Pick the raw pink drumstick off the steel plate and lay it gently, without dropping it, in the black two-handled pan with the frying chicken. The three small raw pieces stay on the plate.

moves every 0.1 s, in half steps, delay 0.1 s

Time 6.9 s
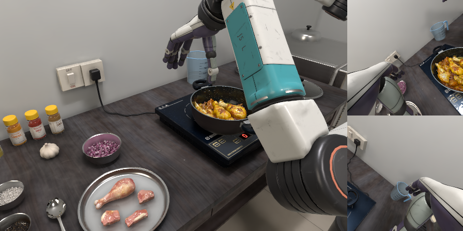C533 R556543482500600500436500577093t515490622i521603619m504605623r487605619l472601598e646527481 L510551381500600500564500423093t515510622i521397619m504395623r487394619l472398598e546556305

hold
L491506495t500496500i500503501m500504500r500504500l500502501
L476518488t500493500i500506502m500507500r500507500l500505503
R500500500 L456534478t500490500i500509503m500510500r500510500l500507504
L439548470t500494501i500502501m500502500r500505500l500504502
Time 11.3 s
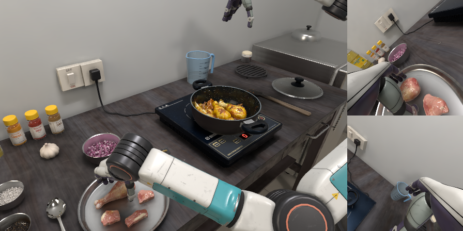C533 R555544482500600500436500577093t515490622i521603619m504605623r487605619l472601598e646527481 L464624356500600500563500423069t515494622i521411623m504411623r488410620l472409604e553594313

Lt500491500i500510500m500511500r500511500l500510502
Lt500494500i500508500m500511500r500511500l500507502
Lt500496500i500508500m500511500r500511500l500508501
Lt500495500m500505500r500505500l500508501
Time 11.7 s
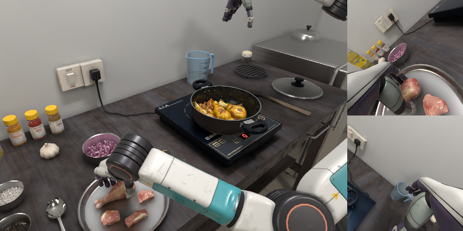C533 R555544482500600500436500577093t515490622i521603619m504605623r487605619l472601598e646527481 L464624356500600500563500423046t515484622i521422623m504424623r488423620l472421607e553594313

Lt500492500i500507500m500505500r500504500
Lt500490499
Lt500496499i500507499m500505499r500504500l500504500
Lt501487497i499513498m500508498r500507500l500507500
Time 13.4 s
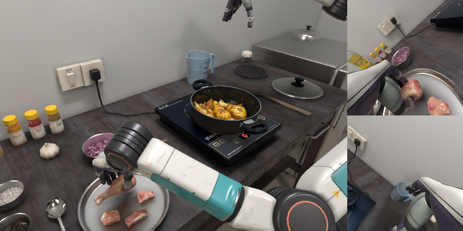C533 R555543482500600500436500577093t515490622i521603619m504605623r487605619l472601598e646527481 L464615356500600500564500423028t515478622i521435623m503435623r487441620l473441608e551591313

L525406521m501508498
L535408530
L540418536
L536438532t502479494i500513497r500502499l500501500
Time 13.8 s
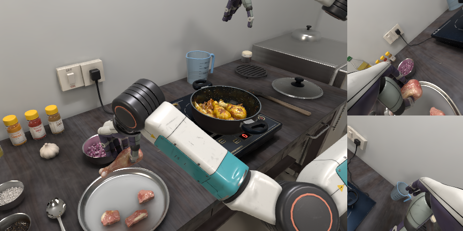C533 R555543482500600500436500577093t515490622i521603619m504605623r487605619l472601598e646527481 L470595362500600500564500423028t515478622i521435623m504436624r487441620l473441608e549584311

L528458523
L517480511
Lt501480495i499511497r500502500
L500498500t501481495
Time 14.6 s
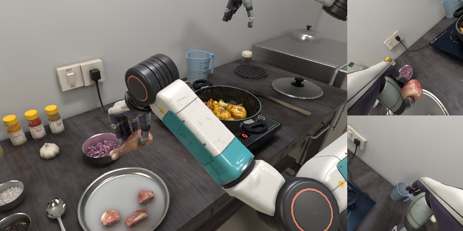C533 R556543482500600500437500577093t515490622i521603619m504605623r487605619l472601598e646527481 L475588366500600500563500423027t515479622i521437623m504436623r487443620l473442608e548581311

Lt501486497m500506498r500502499
L504496501t501487498i500507499
L519490511500502500500t501488498i499506499m500505499
L536482525500504500500t500488498
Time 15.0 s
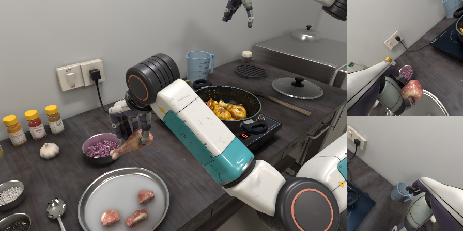C533 R555543482500600500436500577093t515490622i521603619m504605623r487605619l472601598e646527480 L476587367500600500563500423029t515481623i521437623m504437623r487444619l473443608e548581311

L556472542500504500500t500488498i500505499l500501500
L573464553500504500500t500489498
L581466560500506500500t500490498i500504499
L584470562501508498500
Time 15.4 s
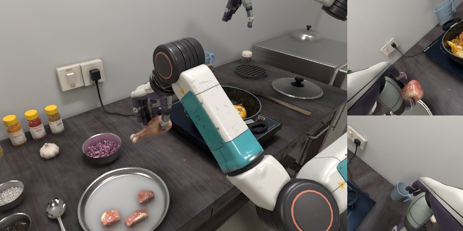C533 R555543482500600500436500577093t515490622i521603619m504605623r487605619l472601598e646527480 L489581376499600500561500421030t515482623i521437623m504437624r487444619l473443607e548582311

L585474563501508498500
L586480562500506500500t501490498
L586488562501506498500
L587494565501508498500
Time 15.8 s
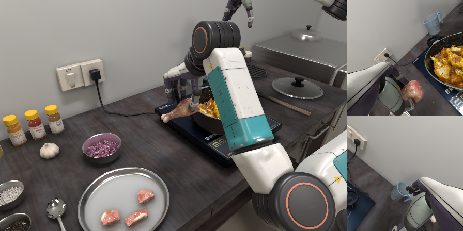C533 R555543482500600500436500577093t515490622i521603619m504605623r487605619l472601598e646527481 L508577390499600499557500418032t515483623i521436623m504437624r487445619l473444607e547580312

L587496565501508498500t501487498i500505499
L587498565501506498500t501485497i500506498
L587504565501506498500t501484497i500507498m500505498
L584512562501506498500t501484497
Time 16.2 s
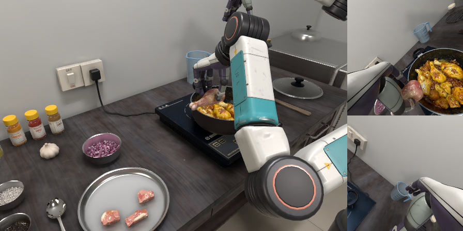C533 R555543482500600500436500577093t515490622i521603619m504605623r487605619l472601598e646527481 L527576405500600499553500415031t515482623i521436623m504437624r487445619l473444607e543576316

L576536556501506498500t501482496i499509498m500506498
L562558544t501478495i499511498m501507498
L539572528
L521570512500502500500t501480495
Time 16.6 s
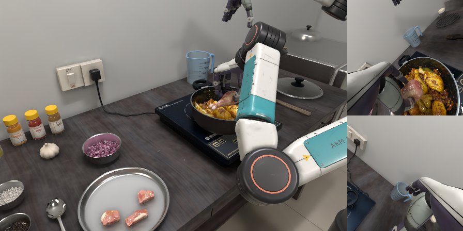C533 R555544482500600500436500577093t515490622i521603619m504605623r487605619l472601598e646527481 L542586416500600500550500413028t515480623i521436623m504437624r487444619l473444607e541581326

L507558504t501484496i500509498m500506497r501501500
L502544501t501487498i500507499m500505498
L500534503t500488498i500505499
L502526501t500489498
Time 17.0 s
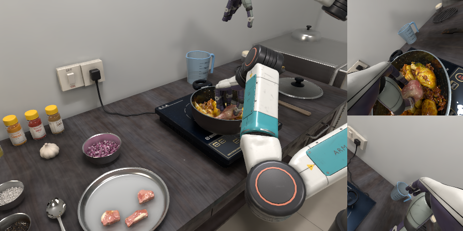C533 R555544482500600500436500577093t515490622i521603619m504605623r487605619l472601598e646527480 L544599417500600499549499413028t515481623i521438623m504437624r488445619l473444607e545586322

L500514500t500489498r500501500
Li500504499m500504499
Lt500489498
hold
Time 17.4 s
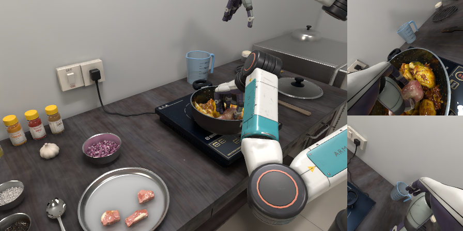C533 R556543482500600500436500577093t515490622i521603619m504605623r487605619l472601598e646527481 L544601417500600500549500413031t515483623i522437623m504437624r488445619l473444607e545588322

Lt501489498
hold
hold
Lt500489498
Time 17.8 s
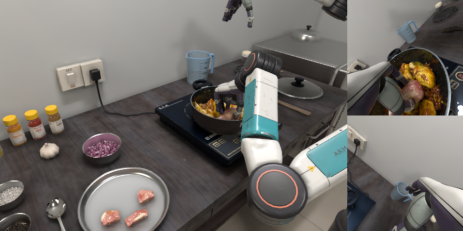C533 R556544482500600500436500577093t515490622i521603619m504605623r487605619l472601598e646527481 L544601417500600500549500413031t515483623i522437623m504437624r488445619l473444607e545588322

hold
Li499504499
hold
Lt500488498
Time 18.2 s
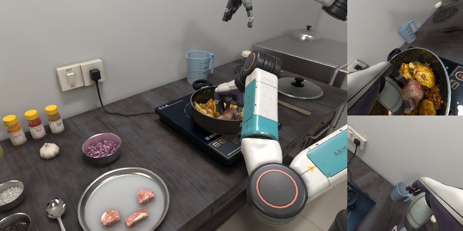C533 R556543482500600500436500577093t515490622i521603619m504605623r487605619l472601598e646527481 L544601417500600499549500413032t515484623i521437623m504437624r488445619l473444607e545588322

Lt501487498i500505499
Lt501486498
Li500506499m500505498
Lt501486498
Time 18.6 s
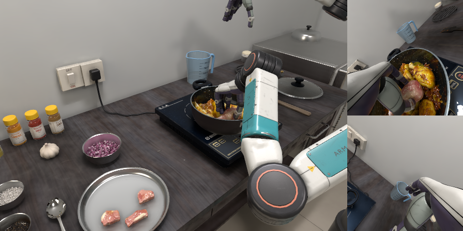C533 R556543482500600500437500577093t515490622i521603619m504605623r487605619l472601598e646527481 L544601417500600499549500413032t515483623i521436623m504437624r488445619l473444607e545588322

hold
Li500505499m501504499
Lt500492498i500498500m501496499r499492501l498492501
Lt500501499i500486501m501485500r499481501l498480500
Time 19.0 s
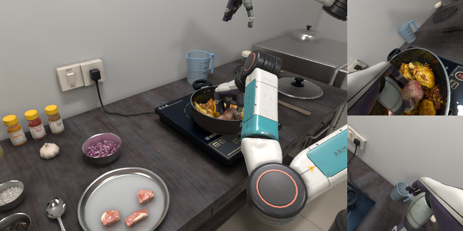C533 R556543482500600500437500577093t515490622i521603619m504605623r487605619l472601598e646527481 L544601417500600499549499413031t515483623i521437623m504437624r488445619l473443607e545588322

Lt500506499i499480500m500481499r500472500l499477499
R501498498 L501500498t500507499i499482499m500482499l501482498
Lt500506499m500490499r501487499
Li500497499r500495499l501492498
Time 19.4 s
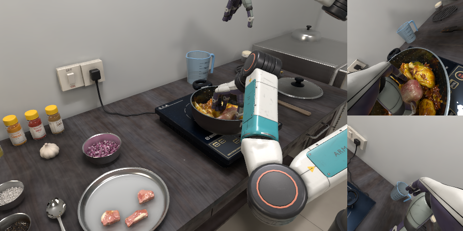C533 R556543482500600500436500577093t515490622i521603619m504605623r487605619l472601598e646527481 L544602417500600499549499413058t515489622i521416623m504417623r487418620l471420607e545588321

Lt500501500
R500500500 L500496500t500502500i500498500m500497500r500496500l500494498
L500482500t500505500i500494500m500494500r500493500l500494498
L501466498t500509500i500491499m500491500r500490500l500492497
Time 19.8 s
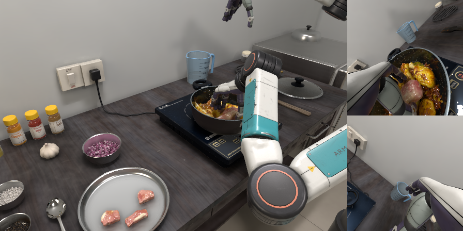C533 R556543482500600500436500577093t515490622i521603619m504605623r487605619l472601598e646527481 L544601417500600499549499413063t515492622i521413623m504414623r487413619l472412605e545588321

L501450498t500511500i500490498m500489500r500489500l500492497
L497438497t500511500i500490497m500489500r500489500l500492496
L489426491t500511500i500490497m500489500r500490500l500492496
L480420480
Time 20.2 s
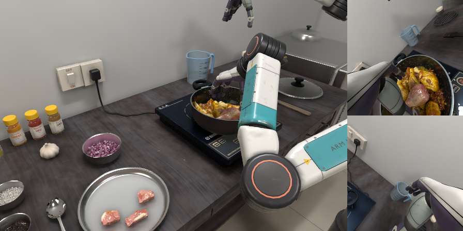C533 R556544482500600500436500577093t515490622i521603619m504605623r487605619l472601598e646527481 L544589417500600500549500413088t515504622i521401621m504401623r487399620l472403601e542584325

L464426465e492466488
L450440453r500499500e501468464
L441458443500500500500e510470451
L436468439e515478448
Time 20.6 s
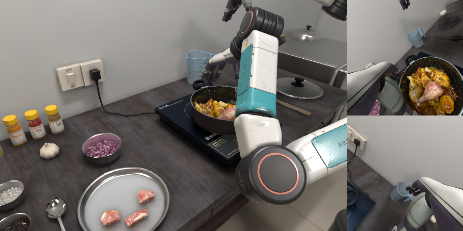C533 R555544482500600500436500577093t515490622i521603619m504605623r487605619l472601598e646527481 L534574408500600500549500413093t515510622i521396619m504395623r487395619l472398598e541577323

L437472442e516486456
R502500501 L443476447
R502500501 L457482461
L471488473
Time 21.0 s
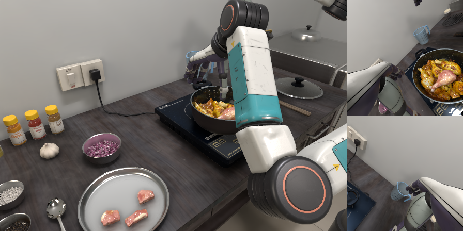C533 R556544482500600500436500577093t515490622i521603619m504605623r487605619l472601598e646527481 L521569396500600500549500413093t515510622i521396619m504395623r487394619l472398598e544573313

L486494486
hold
R500498497 L501498498
hold
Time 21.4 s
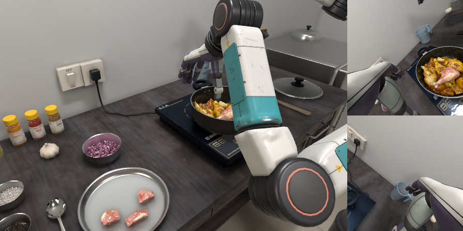C533 R556543482500600500436500577093t515490622i521603619m504605623r487605619l472601598e646527481 L518568394500600500549500413093t515510622i521396619m504395623r487394619l472398598e544573312

hold
hold
hold
hold
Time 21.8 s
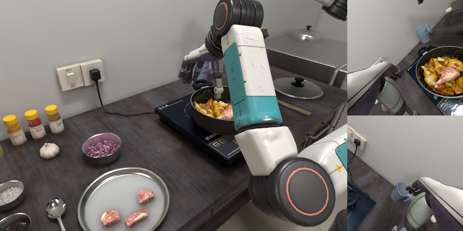C533 R555543482500600500436500577093t515490622i521603619m504605623r487605619l472601598e646527481 L518567393500600500549500413093t515510622i521396619m504395623r487394619l472398598e544573312

hold
hold
hold
hold
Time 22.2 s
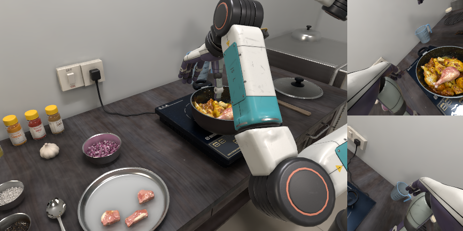C533 R555543482500600500436500577093t515490622i521603619m504605623r487605619l472601598e646527481 L518567393500600500549500413093t515510622i521396619m504395623r487394619l472398598e544573312

hold
hold
hold
hold
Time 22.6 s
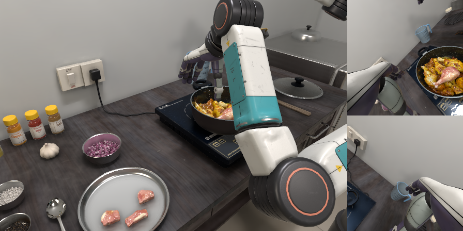C533 R555543482500600500436500577093t515490622i521603619m504605623r487605619l472601598e646527480 L518567393500600500549500413093t515510622i521396619m504395623r487394619l472398598e544573312

hold
hold
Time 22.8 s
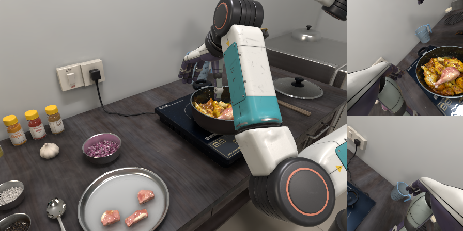C533 R555543482500600500436500577093t515490622i521603619m504605623r487605619l472601598e646527480 L518567393500600500549500413093t515510622i521396619m504395623r487394619l472398598e544573312

hold
hold
hold
hold
hold
L501498498
R500500500
R500500500
done
